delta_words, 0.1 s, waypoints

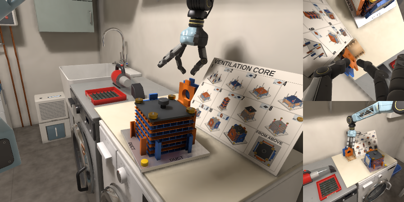R 168 178 861, -7 100 1, -98 -7 17, 18, tips 0 -22 176, 30 123 159, 0 19 178, -30 124 157. Base. Camera 402, 1 36 93, 100 -3 0

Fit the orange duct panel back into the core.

R right 17 down 17 away 37 ccw 29t500501499i500502498m500500500r500500501 B500500500
